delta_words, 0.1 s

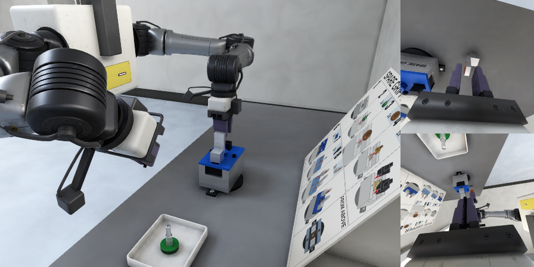R -87 203 394, 28 71 65, -92 0 40, 4. L 59 314 740, 0 100 0, 43 0 90, 24. Base. Camera 390, -1 40 92, 100 2 0

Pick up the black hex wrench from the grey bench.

R right 0 close 4 L up 52 near 4 tipaway 0
